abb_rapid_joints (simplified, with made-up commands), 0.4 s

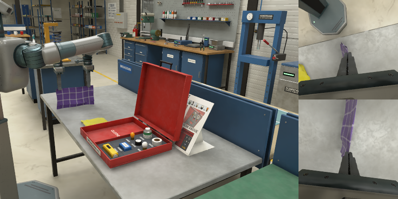R joints 103 33 -115 98 -82 70 -79, 623 -188 975, 0 0 -100, 63 78 0, 2. L joints 87 11 -93 114 -94 88 -116, 453 -51 976, 0 0 -100, 63 77 0, 2. Torso joints 760. Base. Camera -1022 -1389 1513, 88 37 -31, 39 -92 2
T_ROB_R: MoveAbsJ [102.8,33.1,-115.5,98.4,-81.8,70.4,-79.4], v10, fine, tool0;
T_ROB_R: g_MoveTo 2.2;
T_ROB_L: MoveAbsJ [87.0,10.7,-93.1,114.0,-94.3,87.9,-116.0], v10, fine, tool0;
T_ROB_L: g_MoveTo 2.2;
Set_torso [759.8];
Set_base [0.0,0.0,0.0];

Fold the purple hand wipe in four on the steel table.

T_ROB_R: MoveAbsJ [96.3,21.6,-113.8,82.6,-81.3,69.5,-82.7], v300, fine, tool0;
T_ROB_R: g_MoveTo 3.4;
T_ROB_L: MoveAbsJ [84.0,20.0,-95.6,110.9,-98.1,84.8,-127.8], v300, fine, tool0;
T_ROB_L: g_MoveTo 3.0;
Set_base [0.3,0.4,0.0];
